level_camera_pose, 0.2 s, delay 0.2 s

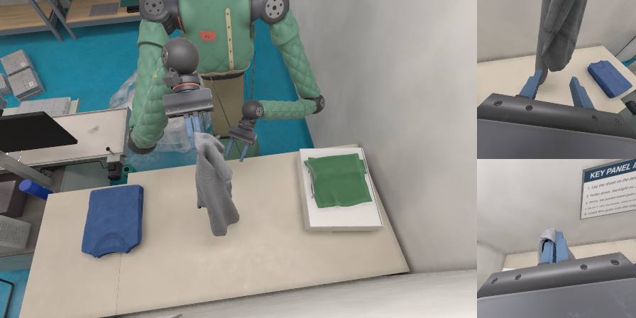R -115 502 303, 17 47 -87, -98 0 -19, 3. L -43 910 482, -37 42 -83, -91 0 41, 55. Base. Camera 1313, -3 89 46, 100 3 0
R471625326517547413402500481003 L489727370463542417409500541055 B500500500

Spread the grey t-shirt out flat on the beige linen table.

R472625326517547413402500481000 L489728370463543417409500541055
